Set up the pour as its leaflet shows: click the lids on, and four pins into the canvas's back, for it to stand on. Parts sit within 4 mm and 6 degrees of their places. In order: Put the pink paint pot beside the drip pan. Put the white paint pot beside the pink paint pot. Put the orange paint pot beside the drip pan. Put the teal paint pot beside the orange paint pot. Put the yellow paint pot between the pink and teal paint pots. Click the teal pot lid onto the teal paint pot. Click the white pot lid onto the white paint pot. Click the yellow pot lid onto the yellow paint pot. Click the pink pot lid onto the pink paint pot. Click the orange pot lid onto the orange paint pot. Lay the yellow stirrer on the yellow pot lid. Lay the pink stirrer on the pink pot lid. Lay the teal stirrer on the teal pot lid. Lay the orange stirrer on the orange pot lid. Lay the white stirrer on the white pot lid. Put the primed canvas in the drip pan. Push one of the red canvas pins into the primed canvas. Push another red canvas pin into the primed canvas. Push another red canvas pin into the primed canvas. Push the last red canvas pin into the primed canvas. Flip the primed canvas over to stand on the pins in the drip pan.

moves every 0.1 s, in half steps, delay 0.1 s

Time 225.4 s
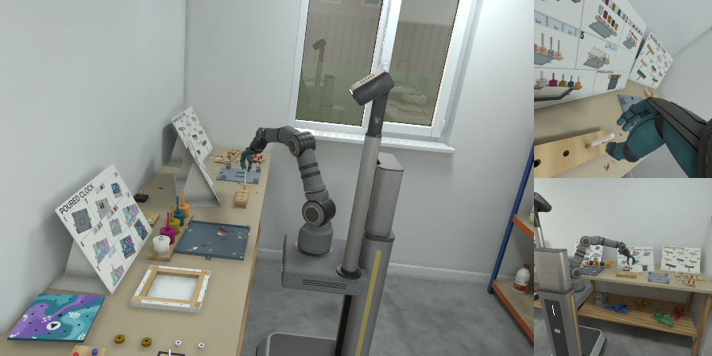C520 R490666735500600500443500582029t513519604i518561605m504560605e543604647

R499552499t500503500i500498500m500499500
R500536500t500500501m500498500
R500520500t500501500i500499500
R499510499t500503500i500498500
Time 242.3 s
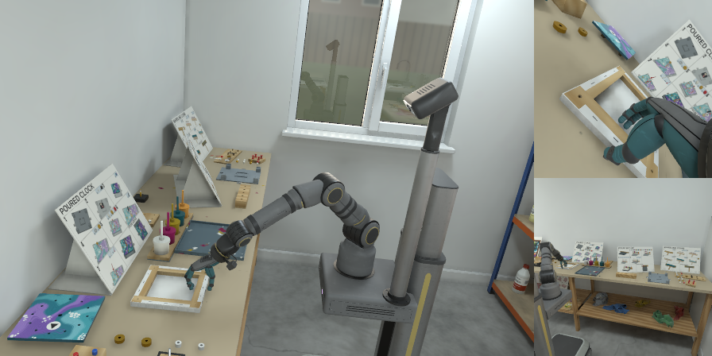C520 R466694534500600500400500504042t512511605i518566605m503566605e558617566

R500506503
hold
hold
Rm501500500
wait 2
Rt501506500i500495500m500495500
hold
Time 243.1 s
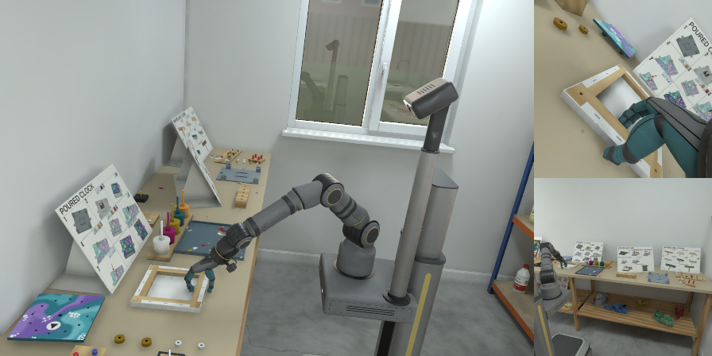C520 R466695534500600500400500504042t512511605i518566605m504566605e558618566

Ri500495500m500495500
Rt500506500i500495500m500495500
Ri500495500m500495500
Rt500505500i500495500m500495500
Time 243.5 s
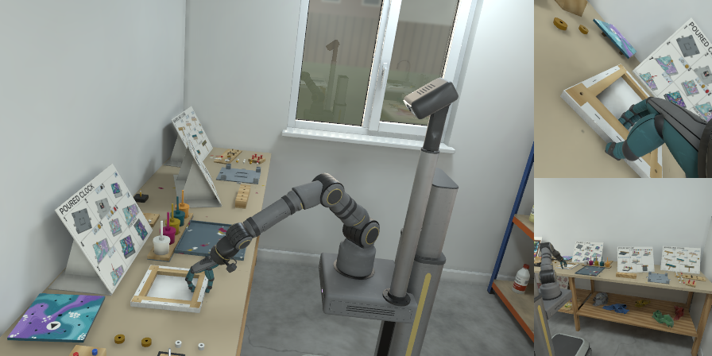C520 R466695534500600500400500504029t513518605i518560605m504560605e558618566

Rt500502499i500499500m500499500
Rt501511497i500494499m500497499
Rt502521494i500488497m500494498
Rt502527491i499484495m500491497
hold
Rt502526491i499483495m500490497
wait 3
R504472502
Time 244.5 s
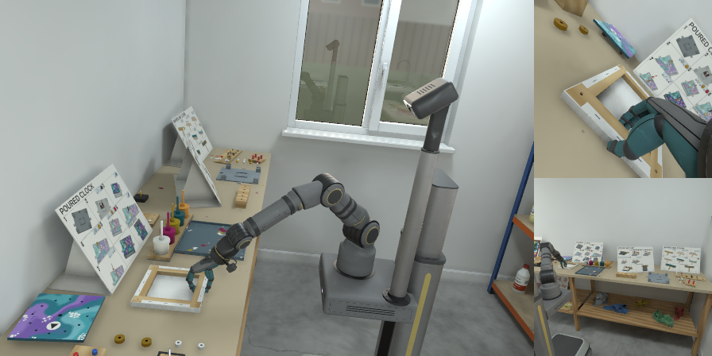C520 R466695534500600500400500504024t513521605i517558605m503558605e558618566

R511444503
R532414509500502500500
R554408522
R574424544500504500500
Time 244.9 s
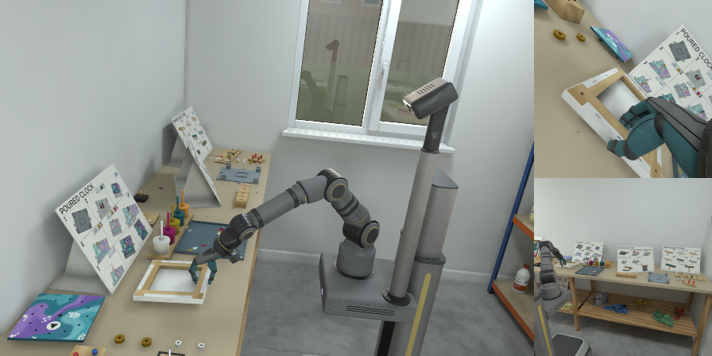C520 R469686535500600500400500504024t513522604i517558606m503559606e561614568

R582448569500504500500
R570472593
R552486612501504499500
R531494622
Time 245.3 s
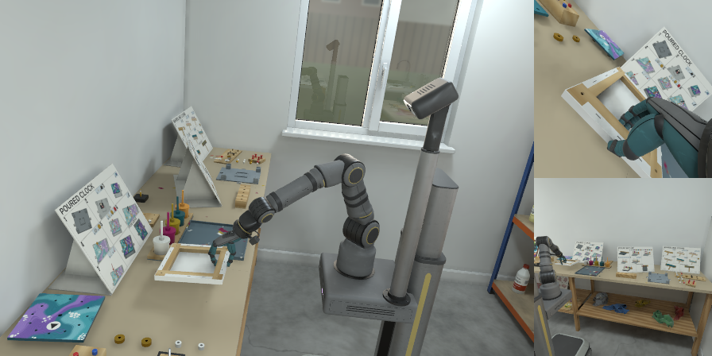C520 R482677547499600499400499506024t513522604i517558606m503559606e575603577

R519498630
R514498630
R512498631
R512496628
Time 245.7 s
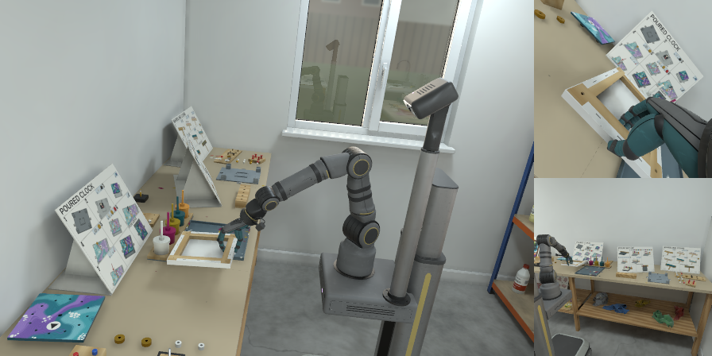C520 R486677569500600500400500507024t513522604i517558606m503559606e582599586

R512498628500500500500
R512498628
R511498630
R511498630
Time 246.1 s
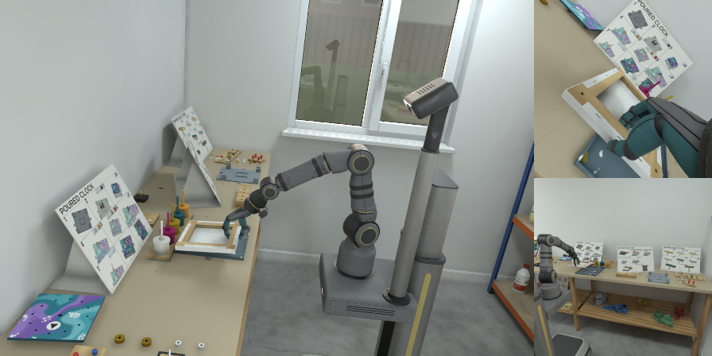C520 R488676592500600499400500507024t513522604i517558606m503559606e585598591

R511500627
R511514611
R508530590
R505540554
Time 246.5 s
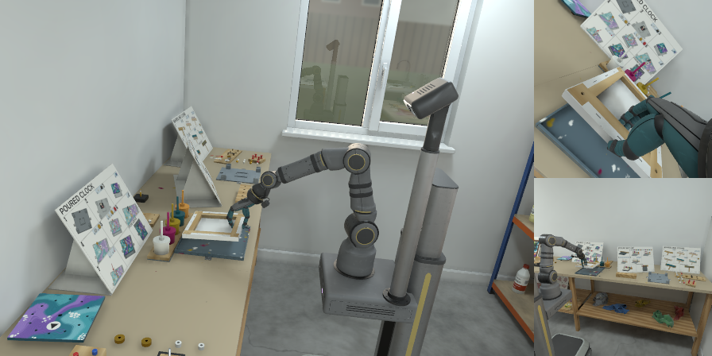C520 R490678613500600499400501507024t513522604i517558606m503559606e585598594

R501536526i500482494m501489496
R500522506
R500510500
hold
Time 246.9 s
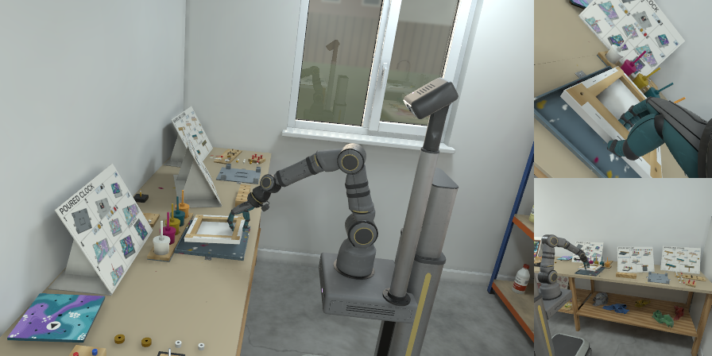C520 R490683618501600500400501507024t513522604i518558606m504559606e581599596

hold
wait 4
R499498499
hold
hold
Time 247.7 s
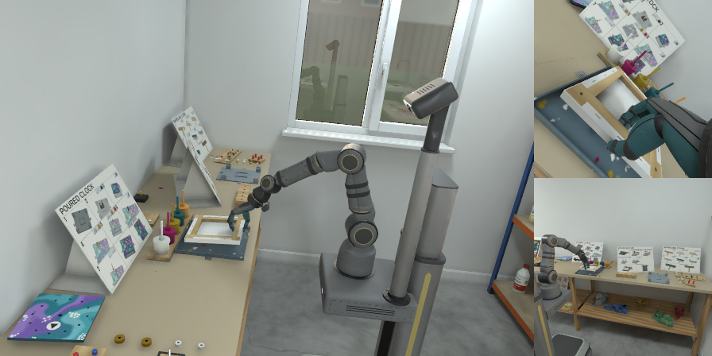C520 R490684618501600500400501507024t513522604i518558606m504559606e581599596

hold
R497520500
R495538497
R495552494499502501500
R496548496
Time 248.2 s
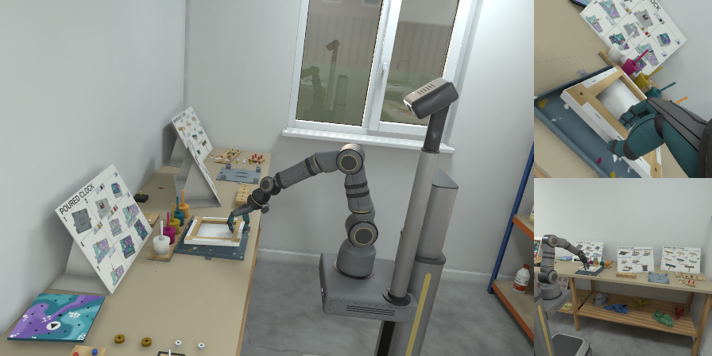C520 R490687617501600500400501507024t513522604i518558606m504559606e579599596

R499536499
R499522501
R500512500
R500506500
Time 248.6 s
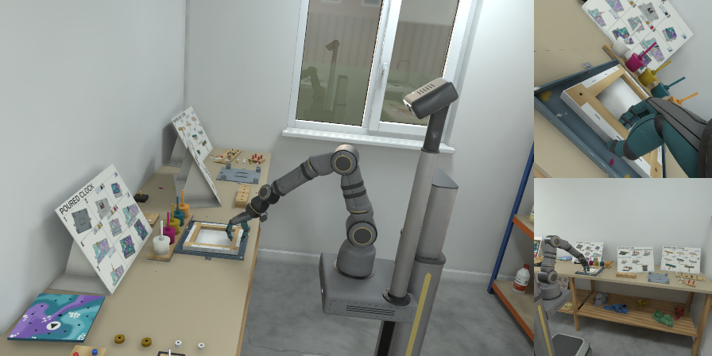C520 R489694617500600499400500508024t513521604i518558606m504558606e575601597

hold
hold
Rt502519494i500487496m500492497
Rt501507499i500496499m500497499
Rt500499500i500501500m500501500
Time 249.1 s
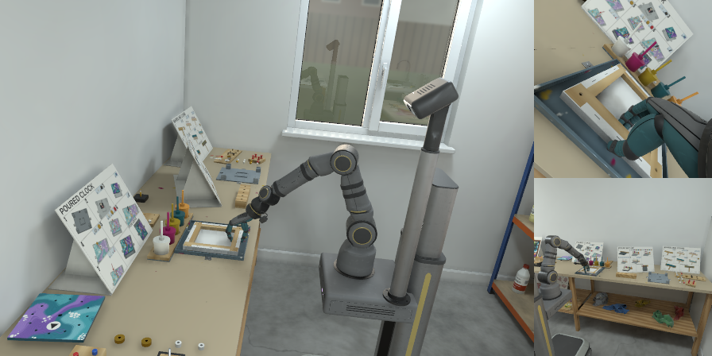C520 R489694617499600499400499508027t513519605i518559605m504559605e575601598

Rt500499500i500502500
Rt500499500i500502500m500502500
Rt500498500i500502500m500503500
Rt500494500i500506500m500506500
Rt500493500i500508500m500509500
Rt500495500i500509500m500508500
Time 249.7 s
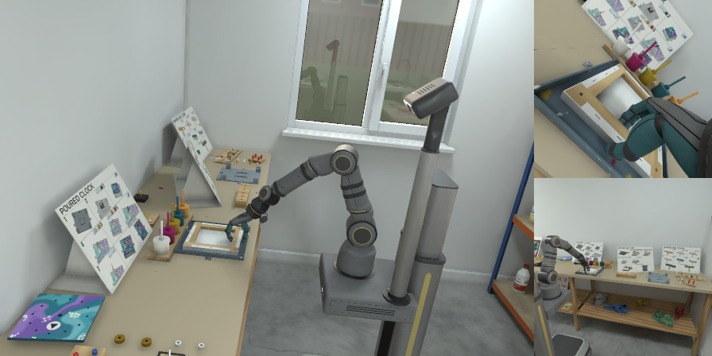C520 R489694617499600499400500508036t512515605i518563605m504564605e575601598

Rt500498500i500507500m500507500
Rm499504500
hold
R499498501i499501500
R499490501i499500500m500500501
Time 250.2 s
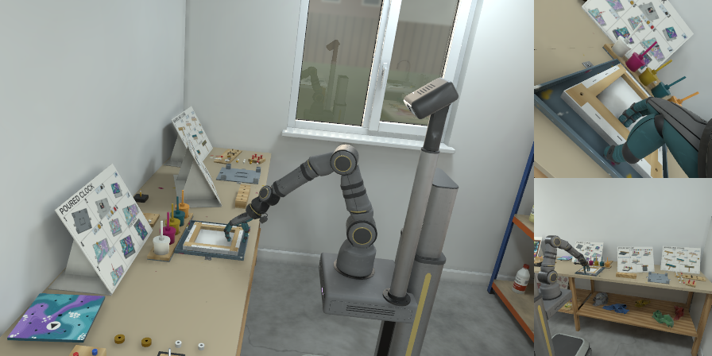C520 R489694617500600499400500508044t512512605i518569605m503570605e575601598

R499472501i500499500m500499501
R501436504i500497500m500496500
R505408514500504500500i501497500
R517414549500512500500i500497500m500497500
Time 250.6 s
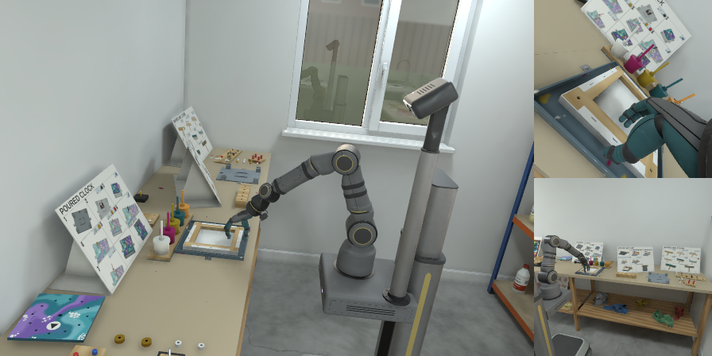C520 R489690617500600499400500508044t512512605i517568605m503569606e577600596

R532444587500522500500
R540476617500528500500i500499500
R545492626501532499500
R545500629500532497500
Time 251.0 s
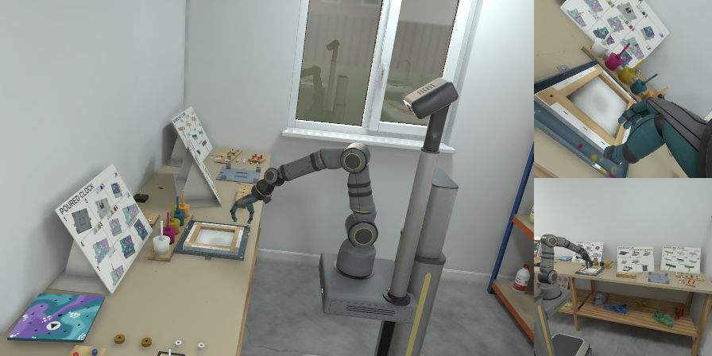C520 R495678632499600499402499521041t512512605i518566605m503566606e584598597

R546502627500532497500
R545500629500532500500
R545500629501532501500
R545500629501532499500
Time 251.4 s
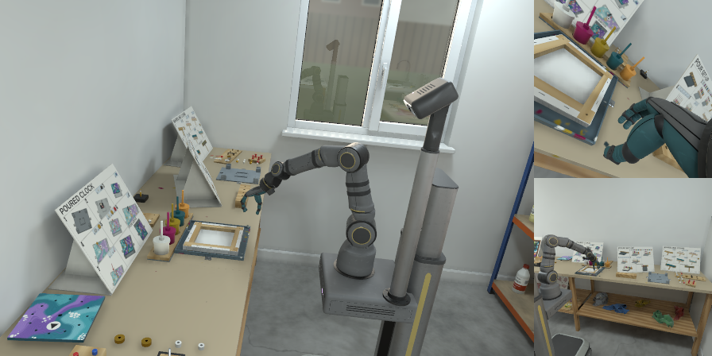C520 R503678655500600499408500540041t512512605i518566605m503566606e581599601

R546502627501532499500
R546500627501532499500
R545500626500532500500
R545500626500532500500
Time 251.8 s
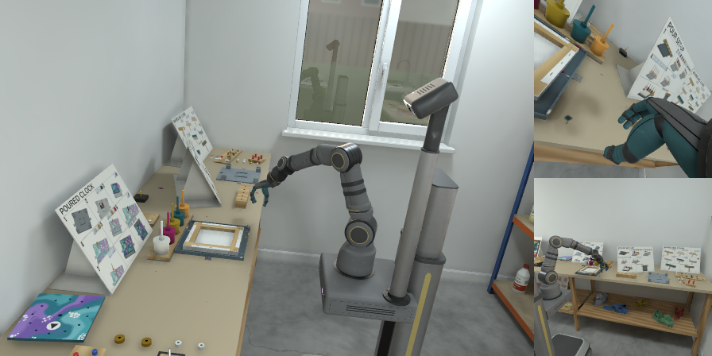C520 R510678674500600499416501555041t512512605i518566605m503566606e577601605

R545500626500532500500e458532546
R546500627503534500500
R544500627503534500500
R546500627503532500500
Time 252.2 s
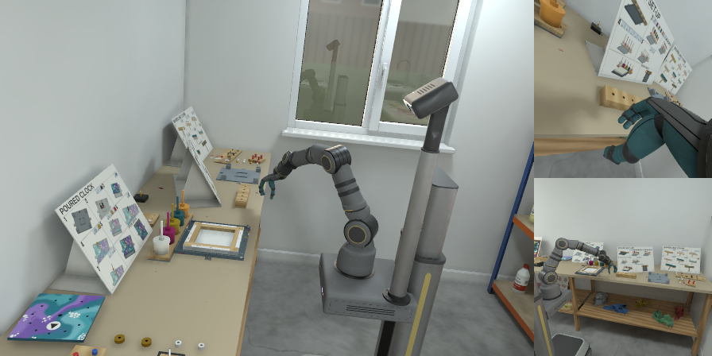C520 R518678697500600499429501570041t512512605i518566605m503566606e570607614

R545500626501532499500
R545500626500532500500
R541500621501532501500
R536500604501526501500
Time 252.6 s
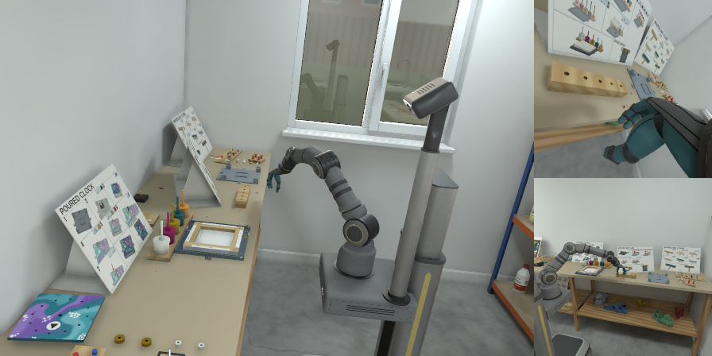C520 R527678722501600498446502584041t512512605i518566605m503566606e564620630

R529500581503520500500
R517500546503512500500
hold
hold
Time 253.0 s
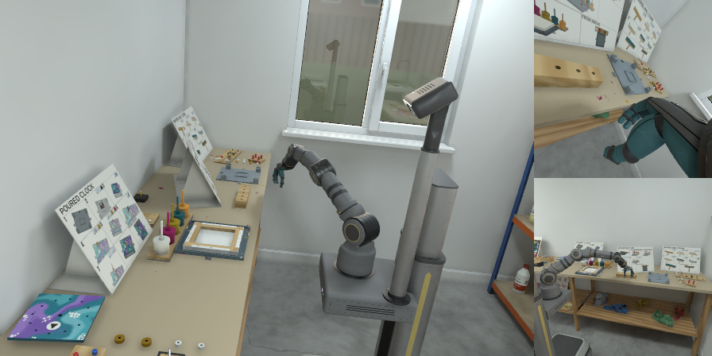C520 R531678735500600499456501590041t512512605i518566605m503566606e565628638

hold
hold
B500498500
B501494500
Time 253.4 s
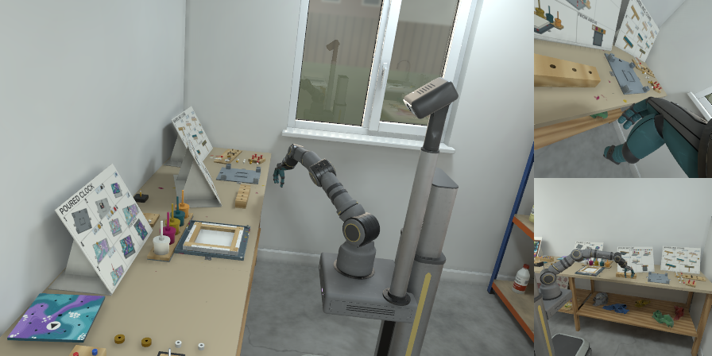C520 R532678736500600500457500590041t512512605i518566605m503566606e565628638

R499498501 B503486500
B506478500
B508470500
B509464500
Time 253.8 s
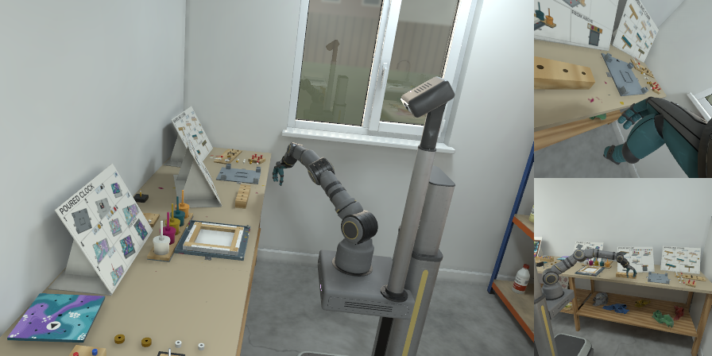C520 R530678742500600500457500590041t512512605i518566605m503566606e564628643

B511457500
B513451500
R499502501 B514444500
B515439500
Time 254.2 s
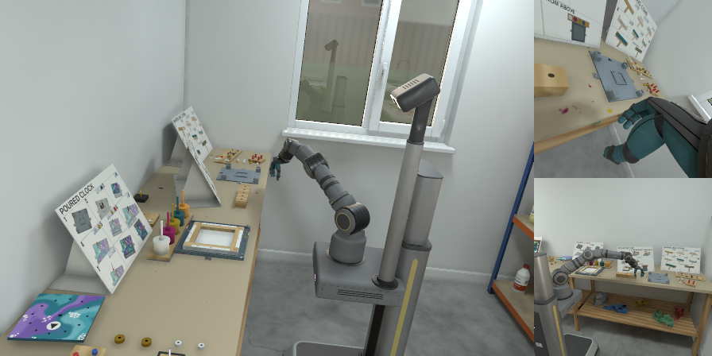C520 R526678763500600500457500590041t512512605i518566605m503566606e560628665

B516435500
B517432500
B518428500
B519426501
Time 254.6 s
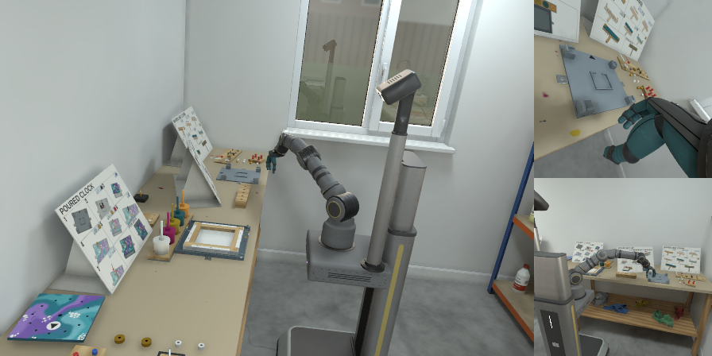C520 R522678787500600500457500590041t512512605i518566605m503566606e556628685

B519424501
B519424500
B519424500
B519425500
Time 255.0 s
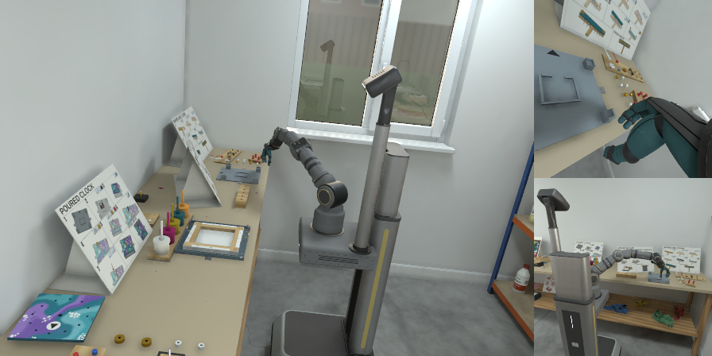C520 R516678818500600500457500590041t512512605i518566605m503566606e551628716

B518427500
B517430500
B517433500
B516437500
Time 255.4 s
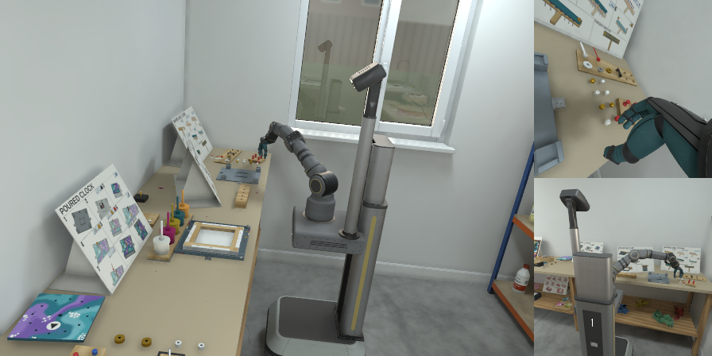C520 R510678850500600500456500590041t512512605i518566605m503566606e544628752

B515442500
B513448500
B511454500
B510461500
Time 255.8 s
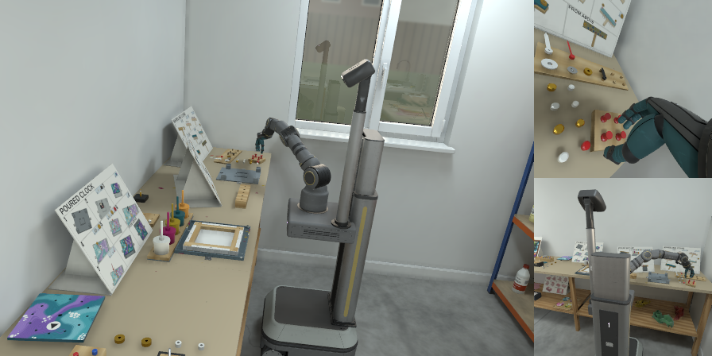C520 R506678872500600500456500590041t512512605i518566605m503566606e540628774

B508468500
B506475500
B504482500
B503490500
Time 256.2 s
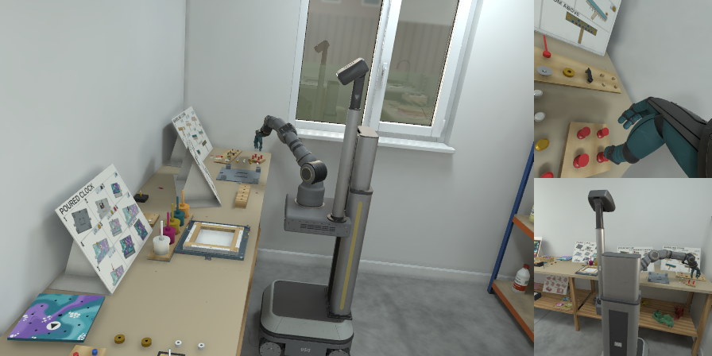C520 R504678883500600500456500590041t512512605i518566605m503566606e538628785

hold
hold
hold
hold
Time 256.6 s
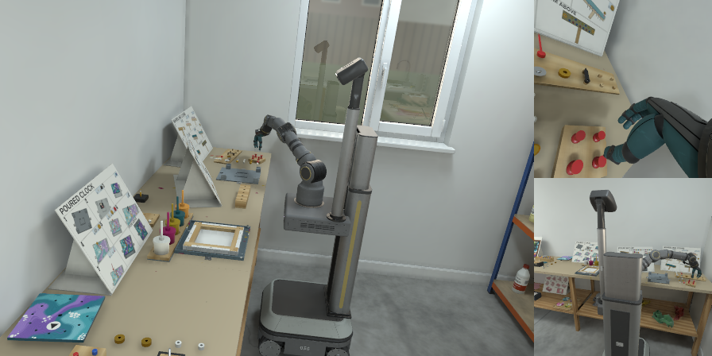C520 R504678884500600500456500590041t512512605i518566605m503566606e538628786

hold
R499508490t500505500i500495500m500494500
R499518484
R497522484t500505500i500495500m500494500
R498518491t500505500i500495500m500495500
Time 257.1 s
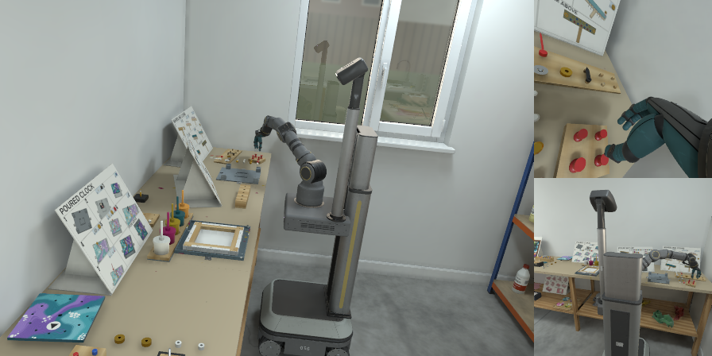C520 R504680883500600500457500590034t512515605i518562605m503562606e537627785

R499512499t500501500i500499500m500499500
R500506500t501508498i500495499m500497499
Rt500503500i500498500m500499500
Rt500507498i500496499m500497499
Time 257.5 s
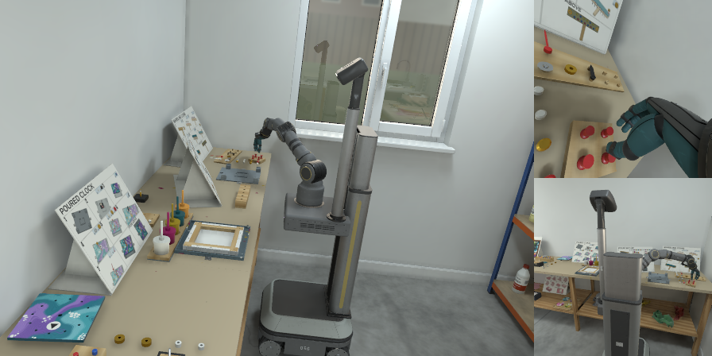C520 R504682882500600500456500590024t513521604i518557605m503558605e537626784

Rt501511497i500493498m500495498
Rt500499500i500501500m501500500
hold
R499502501m500503501
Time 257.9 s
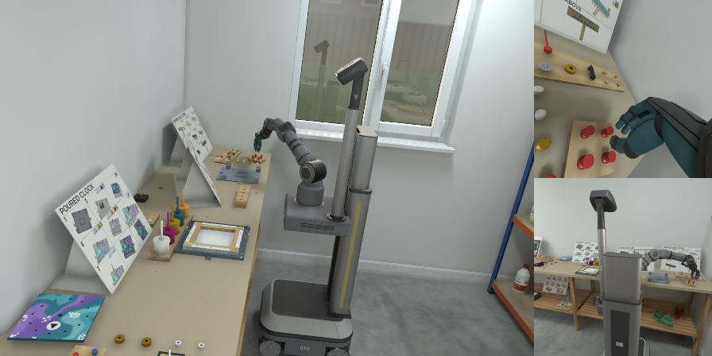C520 R504682882500600500456500590012t513529603i518553604m503554604e537626784

R492520509500502500500
R486538518
R485546516
R490540506
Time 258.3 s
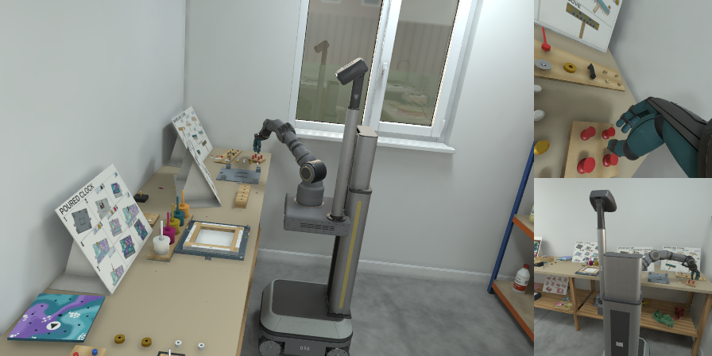C520 R503686884500600500457500590022t513522604i518557605m503557605e536631787

R494524500
hold
hold
R499500499
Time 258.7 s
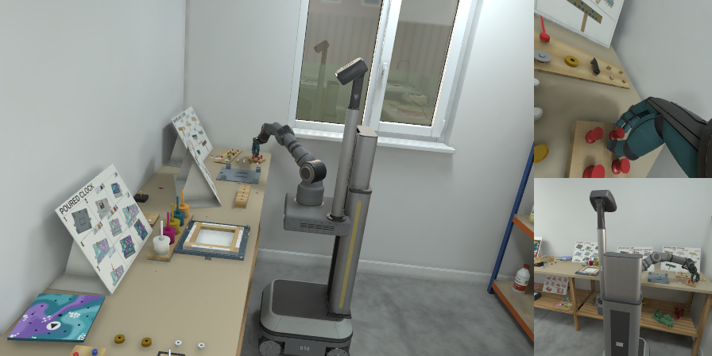C520 R502691884500600500457500590022t513522604i518557605m503557605e536632787

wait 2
Rt500505500i500496500m500495500
R500500500
Rm500495500
Rt500503500i500496500m500495500
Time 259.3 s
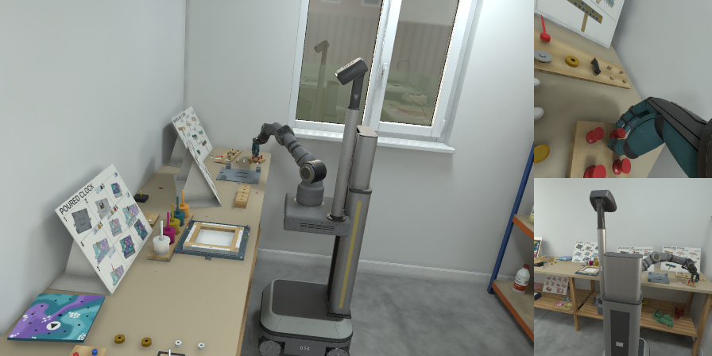C520 R502691884500600500457500590017t513525604i518555605m503554605e536632787

Rt500503500i500496500m500495500
Rt500503500m500495500
Rt500503500i500496500m500495500
Rt500503500i500496500m500495500
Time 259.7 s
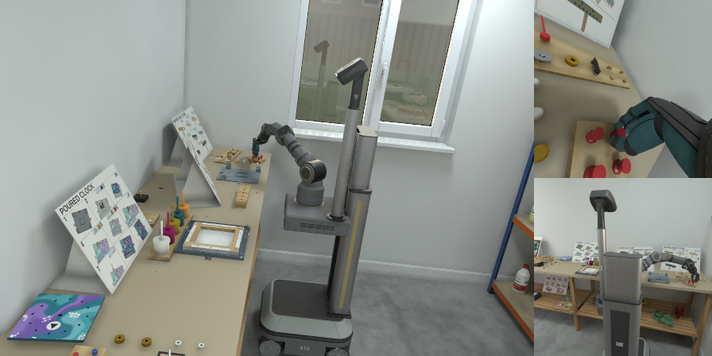C520 R502691884500600500457500590008t513529604i518550605m503548605e536632787

Rt500504500i500496500m500495500
Rt500499500i500495500m500500499
Rt500503499i500499499m500498498
Rt500507497i500497498m501497497
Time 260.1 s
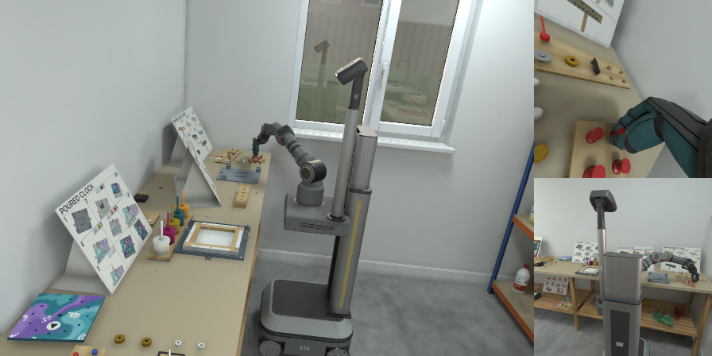C520 R502691884500600500457500590005t513529605i518547606m503546606e536632787

Rt501509497m500496499
hold
Rt500506498i499497499
Ri499496499m501496498
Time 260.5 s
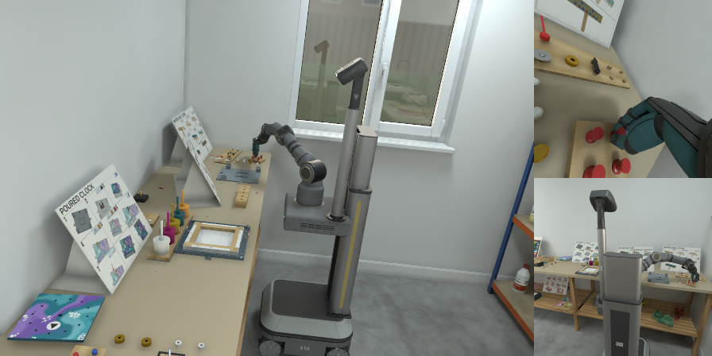C520 R502691884500600500457500590003t513531604i518547605m503546606e536632787

hold
hold
hold
R499468499
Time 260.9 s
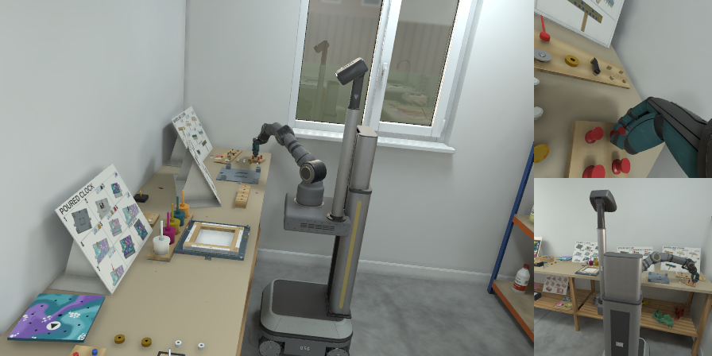C520 R502691884500600500457500590003t513531604i518548605m504546606e536632787

R498436494
R494412473503494500500t500506498i500495498
R492416446503488500500t500507498
R488442411503482500500t500506499
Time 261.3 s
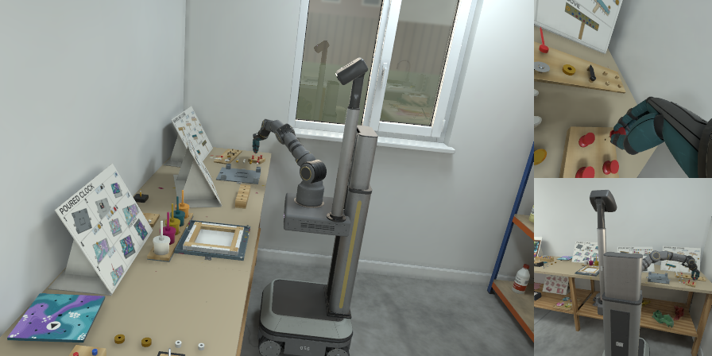C520 R501681882500600501456499590002t513531604i518547605m504545605e537625782

R484470386501476501500t500507498
R481494370500474500500t501508497i499495498
R479500366500472500500t501509497i499494498
R479502366500472500500
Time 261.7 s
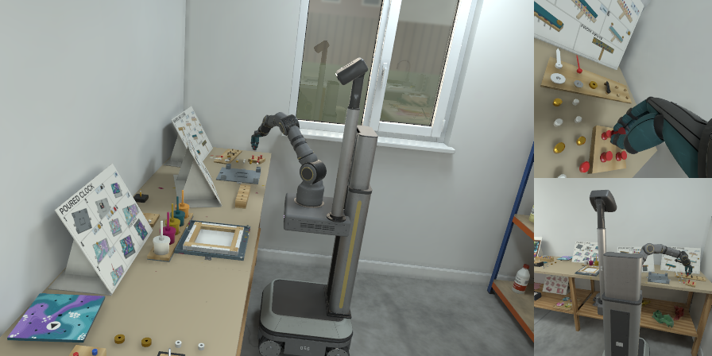C520 R499675862499600502444497583002t513531604i518547605m504545605e542610767

R479500366500472500500m500496498
R481500364500472500500
R479500366501472499500
R481500367503470500500
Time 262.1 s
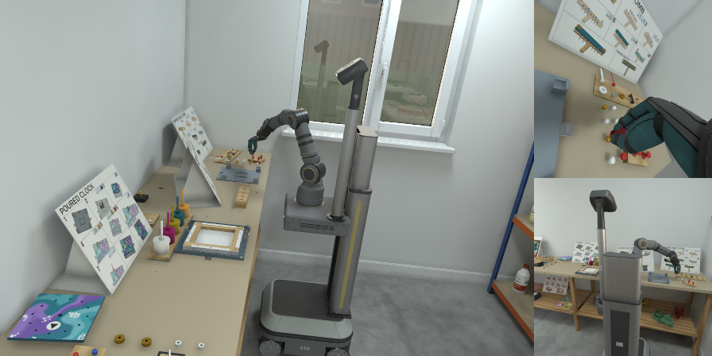C520 R495675838498600503431496572001t513531604i518547605m503544605e553600754

R481500367501470501500
R481500367500472500500
R479500366500472500500
R478500367501472499500
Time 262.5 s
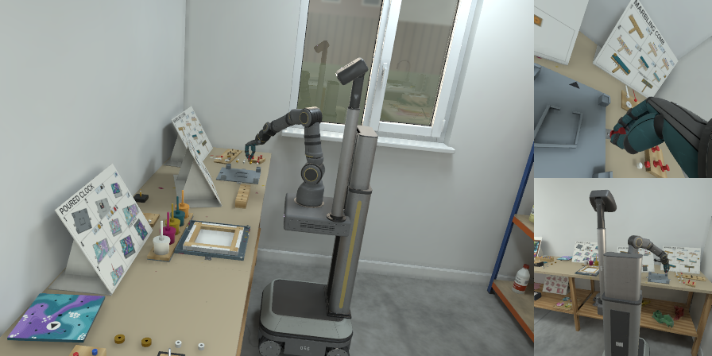C520 R493675818496600505420494560001t513531604i518547605m503544605e563597748

R481500367501472501500
R481500367500472500500
R481500367500472500500t501509497m500497499
R479500368501472499500
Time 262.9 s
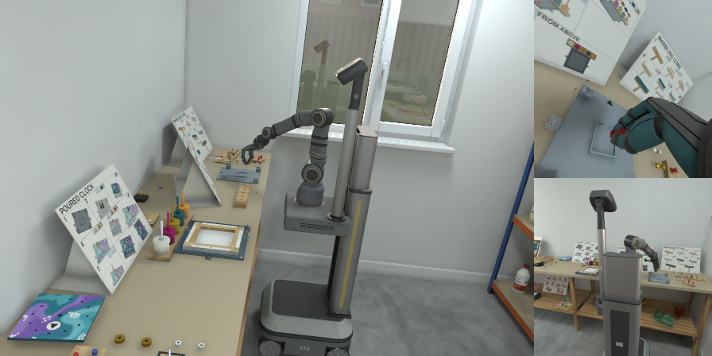C520 R489675791495600505410493544001t513531604i518547605m503544605e577596742

R479500368501472501500
R479500368501472501500
R481500367501472501500
R481500367500472500500
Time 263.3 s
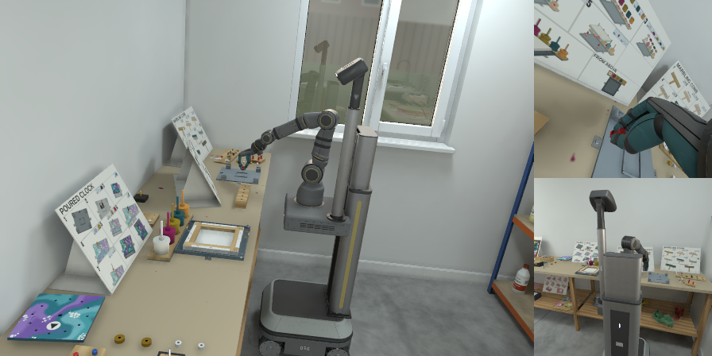C520 R486675771494600506405492530001t513532604i518547605m503544605e581597740

R479500368500472500500
R478500367500472500500
R478500367501472501500
R478500367501472501500
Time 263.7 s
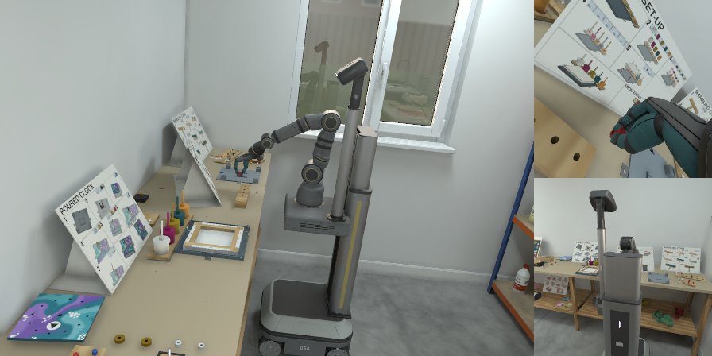C520 R482675744493600507401492511001t513532604i518547605m503544605e583597736

R479500368501470501500
R479500368500470500500
R476500368500472500500
R472500369500472500500
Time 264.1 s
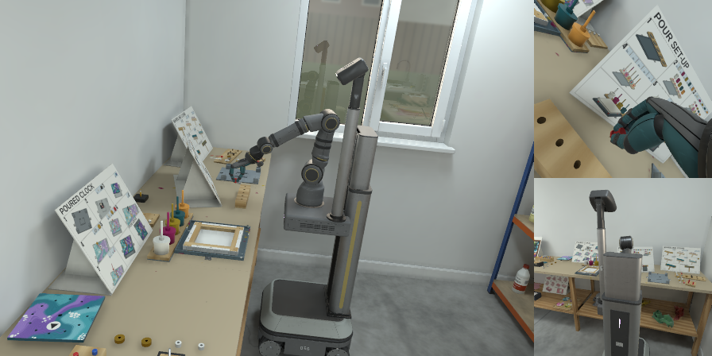C520 R480675724491599507400491496001t513532604i518547605m503544605e580597735

R468500371501472501500
R465500370500470503500
R461500372500472503500
R456500373500472503500
